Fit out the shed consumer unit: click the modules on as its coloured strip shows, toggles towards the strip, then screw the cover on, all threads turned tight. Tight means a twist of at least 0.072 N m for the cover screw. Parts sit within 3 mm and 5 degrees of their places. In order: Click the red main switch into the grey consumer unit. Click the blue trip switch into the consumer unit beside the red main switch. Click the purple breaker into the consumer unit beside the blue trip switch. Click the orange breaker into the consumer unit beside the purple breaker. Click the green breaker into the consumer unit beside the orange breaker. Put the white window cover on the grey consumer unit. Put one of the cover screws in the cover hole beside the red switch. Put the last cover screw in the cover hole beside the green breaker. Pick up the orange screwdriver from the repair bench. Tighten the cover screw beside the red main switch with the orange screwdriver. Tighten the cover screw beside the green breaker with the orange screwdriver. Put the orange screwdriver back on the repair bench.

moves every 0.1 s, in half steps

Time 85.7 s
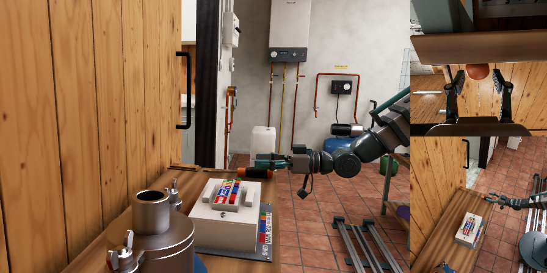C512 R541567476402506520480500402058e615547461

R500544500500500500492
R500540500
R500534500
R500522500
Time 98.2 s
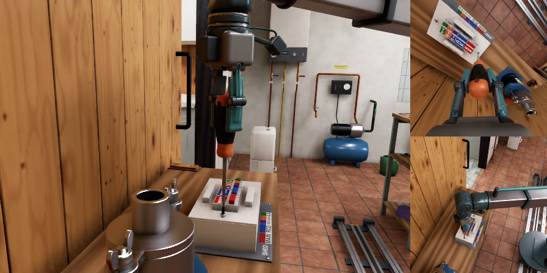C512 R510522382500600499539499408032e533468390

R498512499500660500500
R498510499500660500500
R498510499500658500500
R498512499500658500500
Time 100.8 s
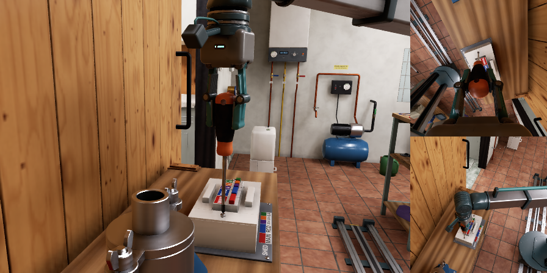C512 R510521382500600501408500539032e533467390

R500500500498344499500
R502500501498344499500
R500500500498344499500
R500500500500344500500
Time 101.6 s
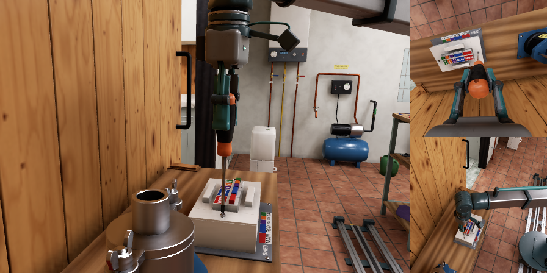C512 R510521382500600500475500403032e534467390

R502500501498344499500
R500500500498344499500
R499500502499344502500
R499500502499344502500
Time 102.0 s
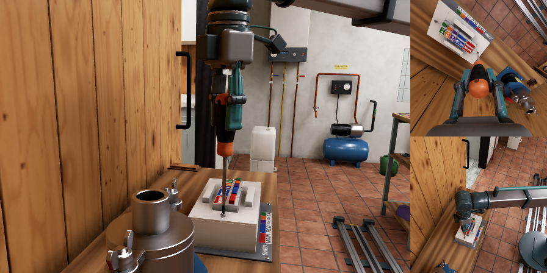C512 R510521382500600499557499418032e533467391

R499500502499344502500
R498500499500344500500
R498500499500344500500
R498500499500344500500
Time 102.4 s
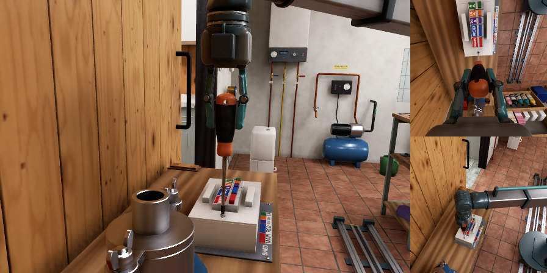C512 R510521382501600499599499490032e533467391

R500502500500352500500
R500508500500392500500
R500514500500446500500
R500512500500522500500
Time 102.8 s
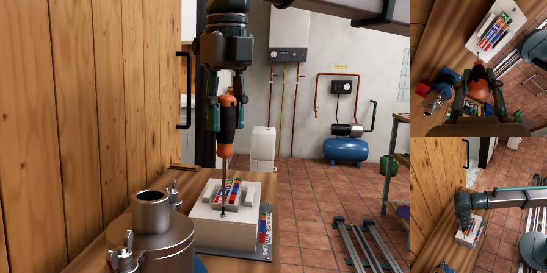C512 R510522382501600500585499552032e533468390

R500510500500586500500
R500510500500630500500
R500510500500650500500
R500512500500656500500
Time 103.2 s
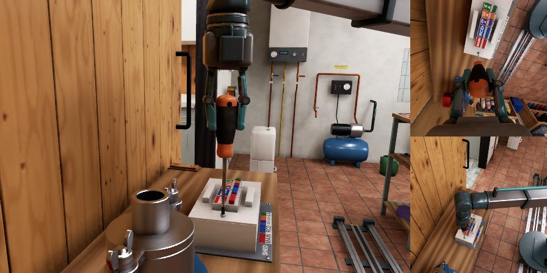C512 R510522382501600499600499501032e533468391

R501512498500658500500
R499512497500658500500
R499510497500658500500
R498512499500658500500
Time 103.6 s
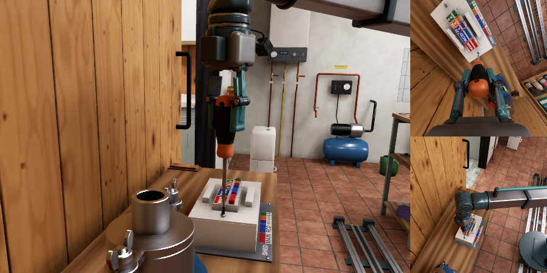C512 R510522382500600499566499425032e533468390

R498512499500660500500
R498512499500660500500
R498510499500660500500
R498510499500658500500
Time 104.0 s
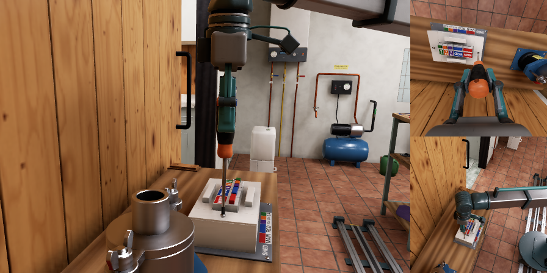C512 R510522382500600500486500401032e533468390

R498512499500658500500
R499510497502658501500
R499510497502658501500
R498510499502660501500
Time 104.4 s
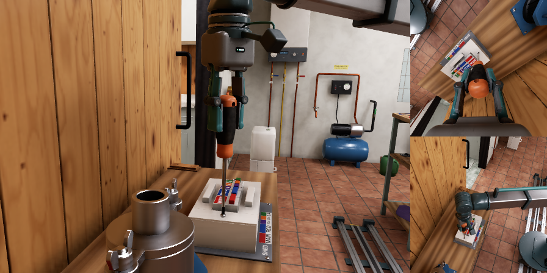C512 R510522381500600501416500446032e533468390

R500512500500660500500
R500512500500660500500
R500512500500658500500
R498512499500658500500
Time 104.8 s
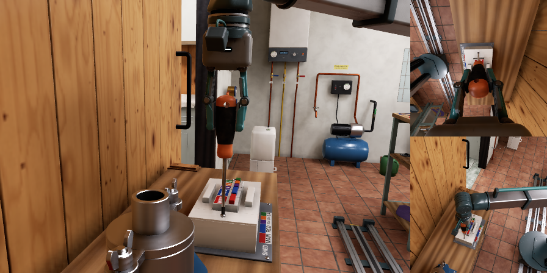C512 R510522382500600501404500529032e533468390

R498512499500650500500
R498510499500612500500
hold
R498510499500528500500
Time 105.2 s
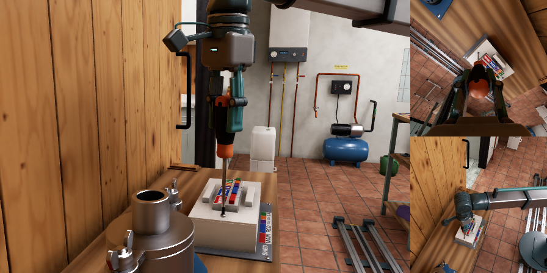C512 R510522382501600501442500581032e533468390

hold
hold
hold
R500502500500504500500
R500496500500498500500
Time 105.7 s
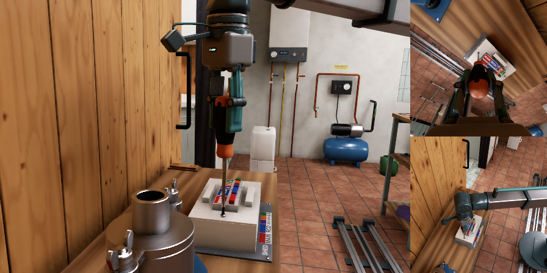C512 R510522382501600501445500584032e533468390

R500494500500456500500
R500492500500406500500
R501494498500366500500
R501498498500350500500
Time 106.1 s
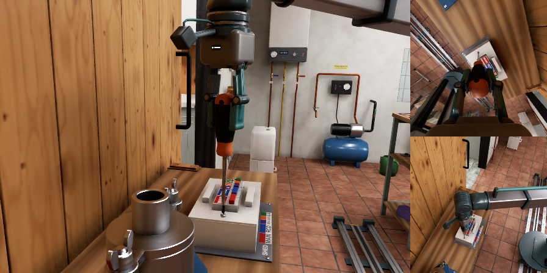C512 R510521382500600501418500557032e533467390

R501500498498346499500
R502500501498344499500
R502500501498344499500
R500500500500344500500
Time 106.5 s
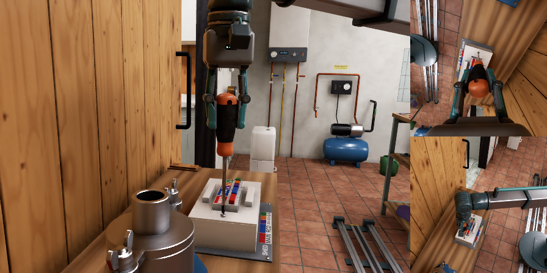C512 R510521381500600500403500476032e534467390

R500500500500344500500
R500500500500344500500
R500500500500344500500
R500500500498344499500
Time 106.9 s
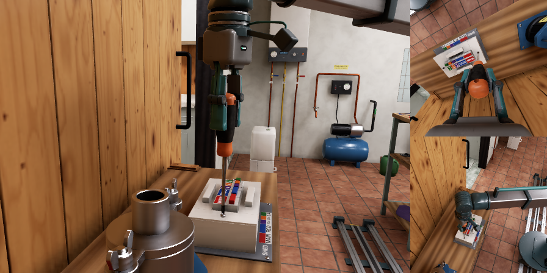C512 R510521381500600500455500411032e534467390

R500500500498344499500
R501500503498344499500
R499500502499344502500
R499500502499344502500
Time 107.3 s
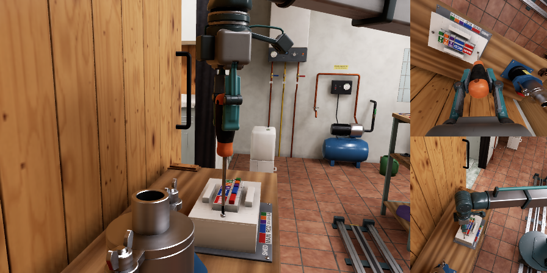C512 R510521382500600499538499408032e533467391

R500500500499344502500
R500500500500344500500
R500500500500344500500
R500500500500344500500
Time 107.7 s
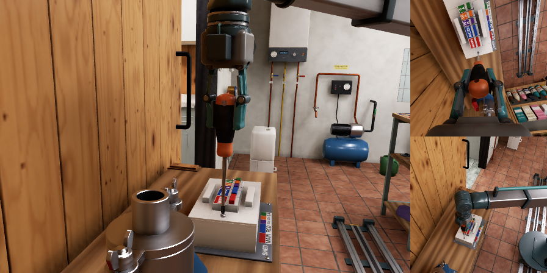C512 R510522382501600499595499469032e533467391

R500500500500344500500
R500502500500352500500
R500508500500392500500
R500514500500446500500
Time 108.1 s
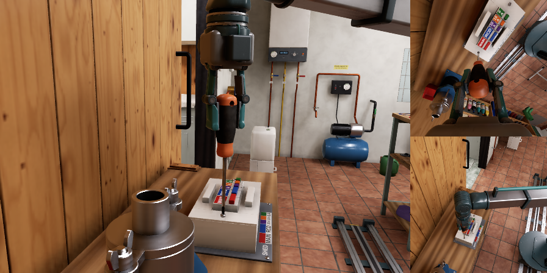C512 R510522382501600500589499546032e533467390

R500512500500522500500
R500510500500586500500
R500510500500630500500
R500510500500650500500
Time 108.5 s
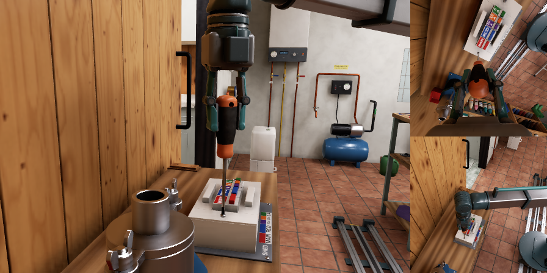C512 R510522382501600500598499521032e533468390

R500512500500656500500
R498512499500658500500
R498512499500658500500
R498512499500658500500
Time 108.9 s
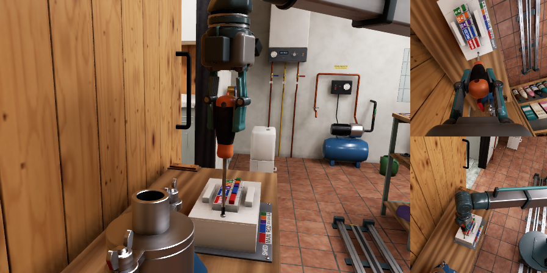C512 R510522382500600499580499441032e533468391

R499512497500658500500
R499512497500658500500
R499512497500660500500
R498512499500660500500
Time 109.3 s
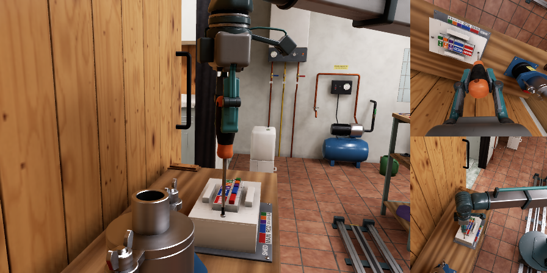C512 R510522382500600500508500400032e534468390

R498512499500660500500
R498512499500658500500
R498512499500658500500
R498512499500658500500
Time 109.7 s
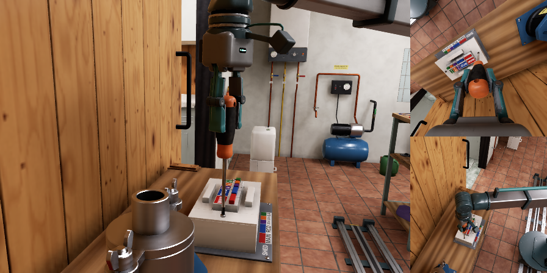C512 R510522382500600500429500429032e533468390

R498512499500660500500
R498512499500660500500
R498512499500660500500
R498512499500658500500
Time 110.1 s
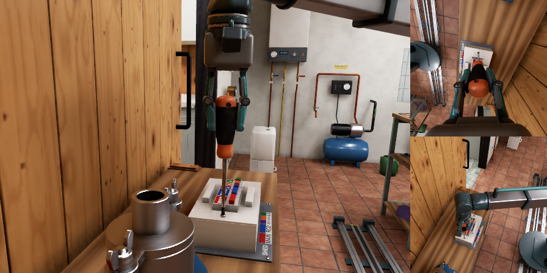C512 R510522382500600501400500508032e533468390

R498512499500658500500
R498512499500650500500
R498512499500612500500
hold
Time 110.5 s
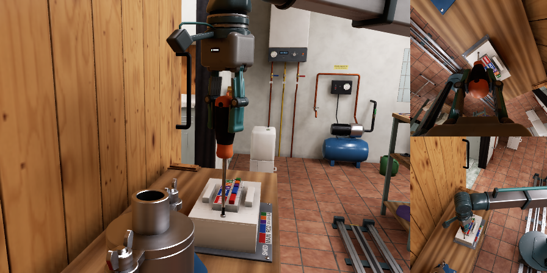C512 R510522382501600501436500577032e533468390

R501512498500528500500
hold
hold
hold
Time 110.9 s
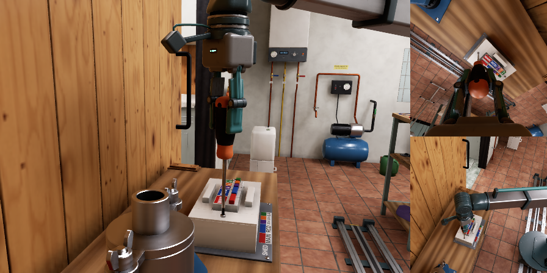C512 R510523382500600501445500584032e533468390

R498508499
R498504499
R498496499500504500500
R500492500500480500500
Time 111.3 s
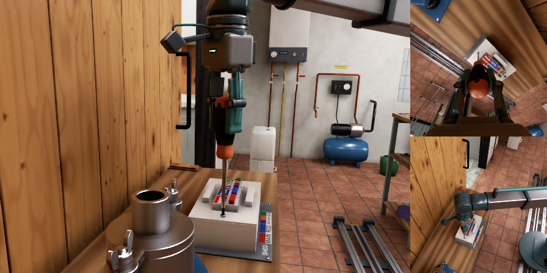C512 R510523382501600501445500584032e533468390

R500492500500436500500
R500492500500392500500
R501496498500368500500
R501500498498360499500
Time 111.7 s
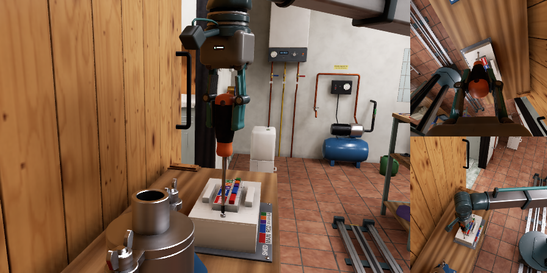C512 R510522381500600501410500543032e533467389

R501500498498358499500
R502500501498356499500
R500500500500356500500
R500506500500380500500
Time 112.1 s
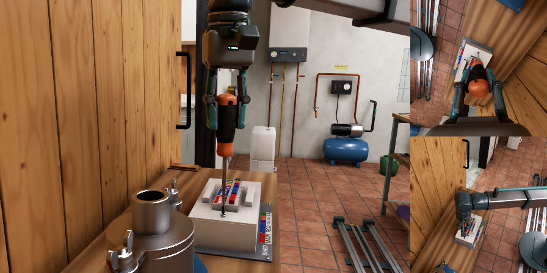C512 R510522381500600500406500466032e533467390

R500512500500422500500
R500516500500486500500
R500512500500552500500
R500508500500602500500
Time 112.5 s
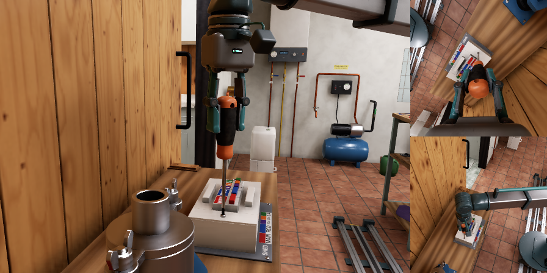C512 R510523381500600500408500460032e533468390

R498508499500630500500
R498508499500642500500
R500508500500646500500
R500508500500646500500
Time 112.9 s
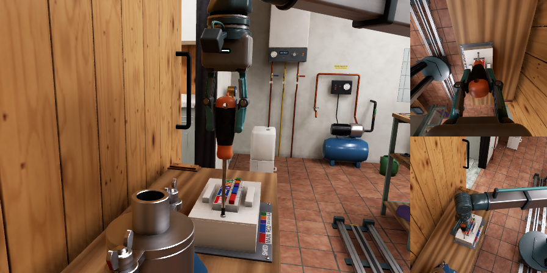C512 R510523382500600501406500533032e533468390

R500508500500646500500
R500508500501624498500
R498508499501582498500
R498500499500482500500
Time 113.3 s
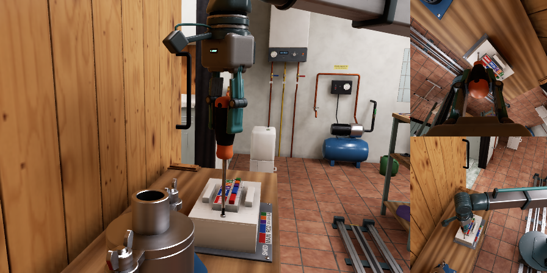C512 R510523382501600501440500580032e533468390

hold
R500500500
hold
hold
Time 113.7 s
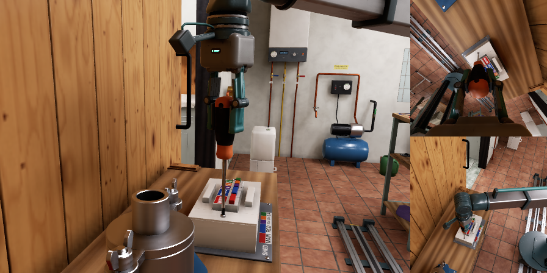C512 R510523382500600501426500567032e533468390

hold
R500492500
R500484500500494500500
R500474500500474500500
R501462503500448500500
